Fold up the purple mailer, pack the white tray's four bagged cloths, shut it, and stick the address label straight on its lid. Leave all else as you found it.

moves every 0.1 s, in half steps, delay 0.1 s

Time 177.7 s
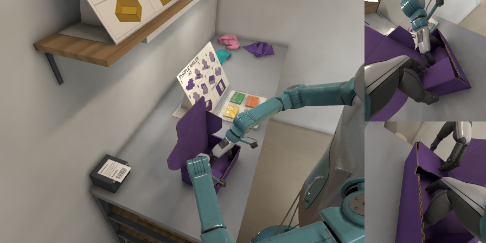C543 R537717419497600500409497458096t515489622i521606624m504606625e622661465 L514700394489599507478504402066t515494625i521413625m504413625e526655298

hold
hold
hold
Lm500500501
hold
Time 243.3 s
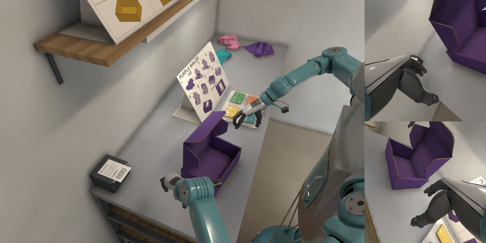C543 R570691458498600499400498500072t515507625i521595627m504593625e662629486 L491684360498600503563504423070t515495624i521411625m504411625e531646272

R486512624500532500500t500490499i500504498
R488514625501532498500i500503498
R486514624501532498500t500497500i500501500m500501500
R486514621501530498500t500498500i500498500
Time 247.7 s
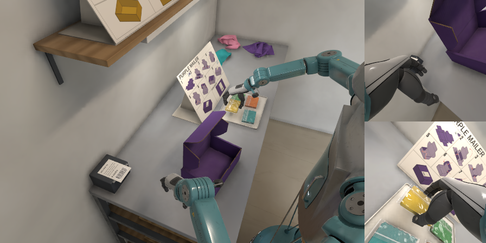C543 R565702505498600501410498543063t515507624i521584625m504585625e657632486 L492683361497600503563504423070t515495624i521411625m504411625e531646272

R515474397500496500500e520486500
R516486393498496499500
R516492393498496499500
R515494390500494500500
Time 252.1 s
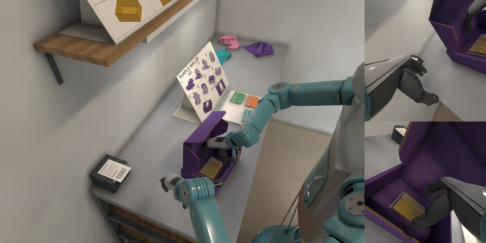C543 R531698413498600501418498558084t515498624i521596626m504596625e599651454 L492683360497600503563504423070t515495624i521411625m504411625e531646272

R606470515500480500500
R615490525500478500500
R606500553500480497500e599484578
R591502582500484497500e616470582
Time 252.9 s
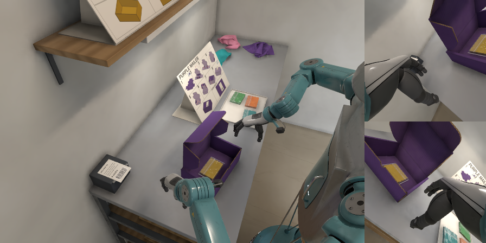C543 R570692438498600501407498537084t515498624i521596626m504596625e640641482 L492683360497600503563504423070t515495624i521411625m504411625e531646272

R542506617e621444511
R534506621498496499500
R531506622
R529508622500498500500
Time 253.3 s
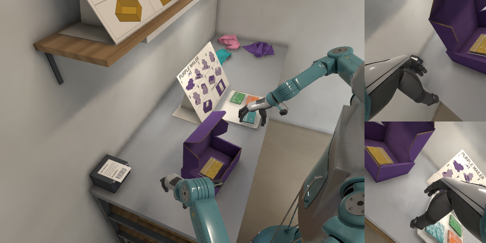C543 R580694467498600500406498533084t515498624i521596626m504596625e671628484 L492683360497600503563504423070t515495624i521411625m504411625e531646272

R529508622501496498500
R527512618
R523528600500498500500
R517546575
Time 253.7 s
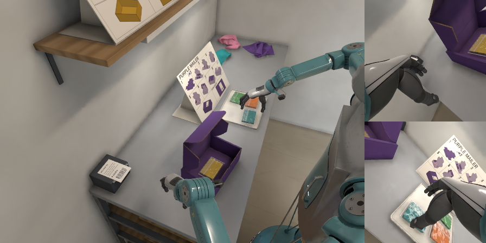C543 R585696489499600500405499532084t515498624i521596626m504596625e678624483 L492683360497600503563504423070t515495624i521411625m504411625e531646272

R511552541
R503544512
R501528498
hold
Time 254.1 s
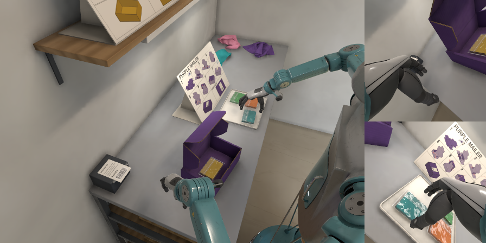C543 R587706496499600500405499531084t515498624i521596626m504596625e676626483 L492683360497600503563504423070t515495624i521411625m504411625e531646272

hold
hold
R499516502500506500500t500503501
R500534503500512500500t501508501i500497500m500498500
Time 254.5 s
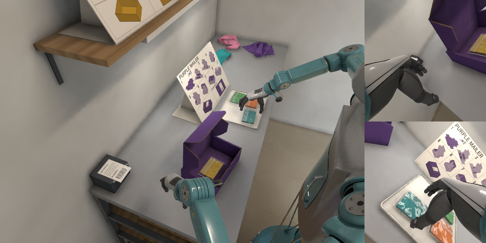C543 R588707496499600500405499532084t515498624i521596626m504596625e676627483 L492683360497600503563504423070t515495624i521411625m504411625e531646272

R500542503500510500500t500502500i500498500
R500540500t500503500
R500532500t500498500i500499500m500499500
R500520500m500499500
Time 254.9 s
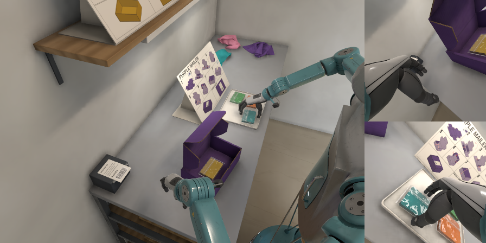C543 R588715497499600500407499537077t515502625i521594626m504594625e674630483 L492683360497600503563504423070t515495624i521411625m504411625e531646272

R500510500
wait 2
Rt500503500i500496500m500495500
hold
Ri500496500m500495500
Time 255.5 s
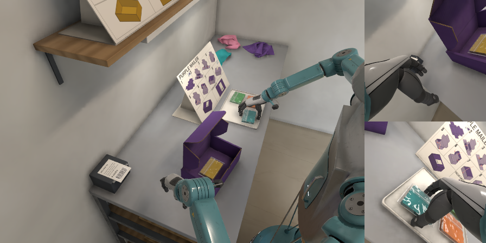C543 R587717497499600500407499537075t515501625i521591626m504592625e673631483 L492683360497600503563504423070t515495624i521411625m504411625e531646272

Rt500504500i500496500m500495500
Ri500496500m500495500
hold
Rt500504500
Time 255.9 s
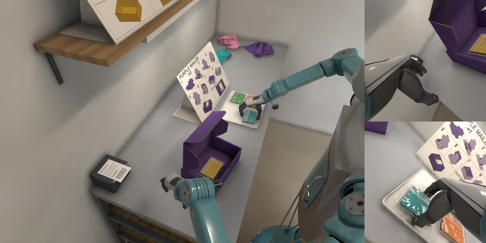C543 R588717497499600500407499537068t515503625i521586625m504586625e673631483 L492683360497600503563504423070t515495624i521411625m504411625e531646272

hold
Rt500504500
Rt500501500
Rt500501500i500499500
hold
R500490500
R500468500t500502500
R498438499i500499500m500499500
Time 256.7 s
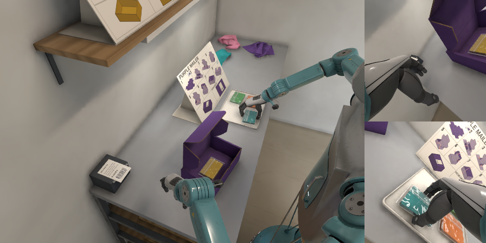C543 R588716497499600500407499537066t515505624i521585625m504585625e673631483 L492683360497600503563504423070t515495624i521411625m504411625e531646272

R498412493
R492412468i500498500
R484438434500500500500t500502500m500499500
R478464409
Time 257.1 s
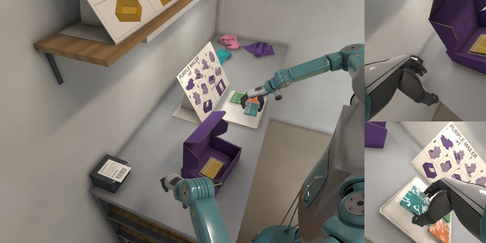C543 R587700494499600500407499537064t515505624i521585625m504585625e678625483 L492683360497600503563504423070t515495624i521411625m504411625e531646272

R475482396m500498500e475506509
R475490393500498500500
R475490393t500502500
R475492393
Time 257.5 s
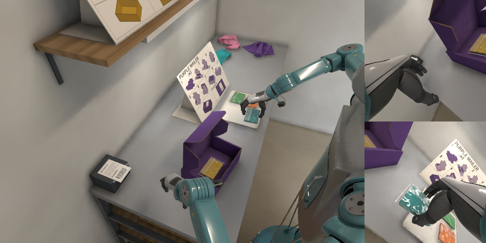C543 R581694470498600501407498536063t515506624i521584625m504584625e670628485 L492683360497600503563504423070t515495624i521411625m504411625e531646272

R473492395i501498500
R469494394
R462494396t500502500e395542494
R454496400500502500500i500499500m500498500e381542483
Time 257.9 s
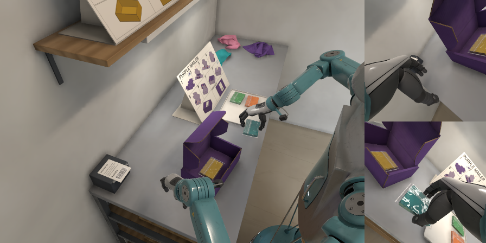C543 R575693450498600501407498536062t515506624i521583625m504584625e657635485 L492683360497600503563504423070t515495624i521411625m504411625e531646272

R447498405500506500500e375544468
R441500407500508500500e373542454
R437500409500508500500e378536442 L500500500
R429500419500508500500e388528435
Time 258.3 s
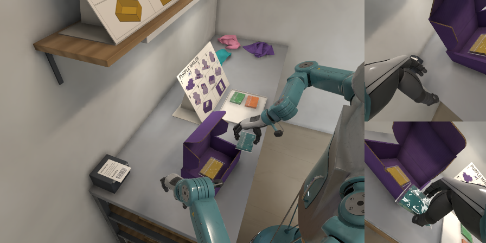C543 R564692429498600501408498540061t515507624i521583625m504583625e630644479 L492683360497600503563504423070t515495624i521411625m504411625e531646272

R417498434499512502500e399518431
R406500454499518502500e412508431
R397500475502520501500
R405514488502518501500t500501500
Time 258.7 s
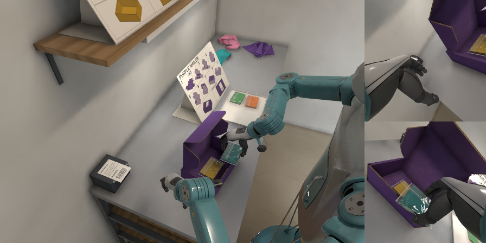C543 R543692414499600501414498551061t515507624i521583625m504583625e604648461 L492683361497600503563504423070t515495624i521411625m504411625e531646272

R425540495500514500500
R452564500499510502500
R475582503499504502500
R490578503e507528485
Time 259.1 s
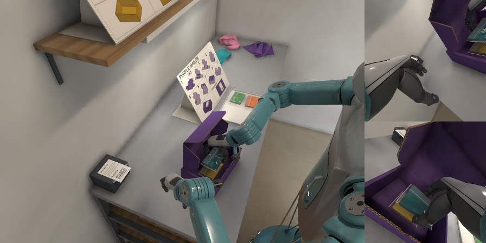C543 R530700413499600501419499559062t515506624i521583625m504583625e599651454 L492683360497600503563504423070t515495624i521411625m504411625e531646272

R499562502e506518492
R502538501e507512495
R502516501e504508498
hold
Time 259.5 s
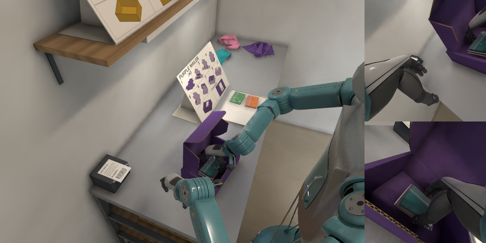C543 R528713413499600501419499559062t515506624i521583625m504583625e600656451 L492683360497600503563504423070t515495624i521411625m504411625e531646272

hold
R500500500
hold
Rt500501500i500501500m500501500
Rt500498500i500504500m500505500
Rt500495500i500509500m500509500
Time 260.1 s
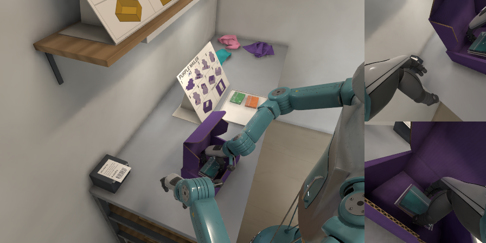C543 R528713413499600501419498559062t515506624i521583625m504583625e601656451 L492683360497600503563504423070t515495624i521411625m504411625e531646272

Rt500494500i500509500m500509500
hold
hold
hold
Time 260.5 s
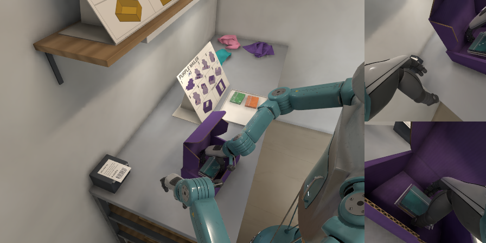C543 R528713413499600501419498559077t515501624i521593626m504593626e601656451 L492683360497600503563504423070t515495624i521411625m504411625e531646272

hold
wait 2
R500478500t500497500i500503500m500503500
R500452500
R507418501t500498500
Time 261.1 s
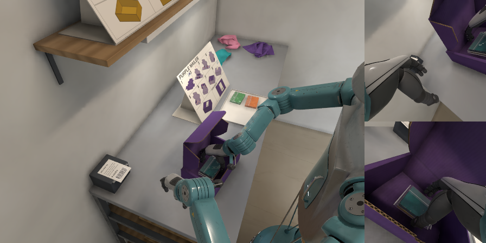C543 R528708413498600501419498559083t515498624i521596626m504595626e600654452 L492683361497600503563504423070t515495624i521411625m504411625e531646272

R523398500500498500500e493458528
R562420503502488501500e518468548
R599460510502480501500e552486564
R618488524501476498500
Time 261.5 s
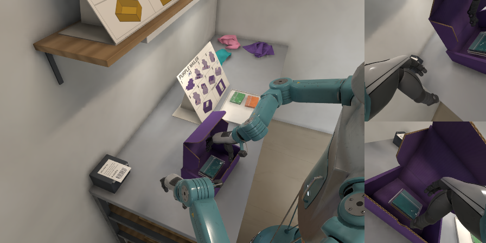C543 R538693414497600501416497554084t515497624i521596626m504596626e601649458 L492683360498600503563504423070t515495624i521411625m504411625e531646272

R617498542500478497500
R602504568500484497500
R583504591500488497500e627466578
R575502605498490499500e640452567
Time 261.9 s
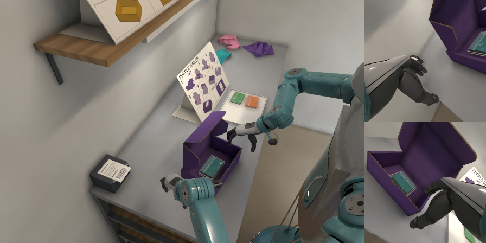C543 R560692425497600501409497541084t515497624i521596626m504596626e621647474 L492683360498600503563504423070t515495624i521411625m504411625e531646272

R571502607498492499500e648450551
R560502611500494500500e643446531
R551502616501496498500e630442516
R543504620e613446502
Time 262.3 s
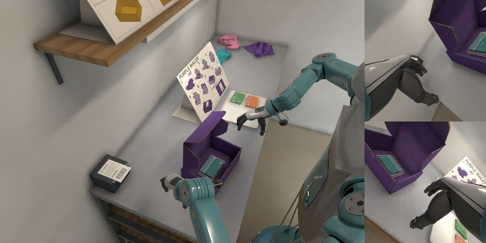C543 R575692448497600501407497536084t515497624i521596626m504596626e652636485 L492683361497600503563504423070t515495624i521411625m504411625e531646272

R535506624
R532506624
R533506623
R533504623500500500500
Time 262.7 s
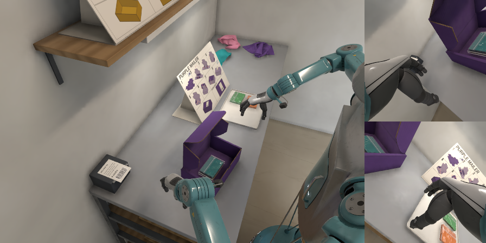C543 R583694475498600501407498536084t515497624i521596626m504596626e673626484 L492683360497600503563504423070t515495624i521411625m504411625e531646272

R533504623
R533504623
R533504623
R531506622
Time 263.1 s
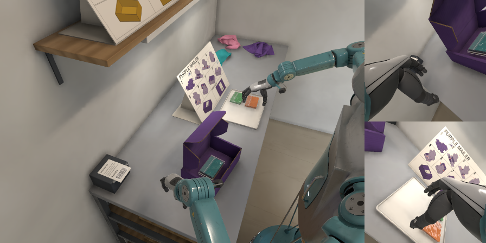C543 R591694501498600500407498536084t515497624i521596626m504596626e681622482 L492683360497600503563504423070t515495624i521411625m504411625e531646272

R531510616
R526526599
R522544579
R512552543
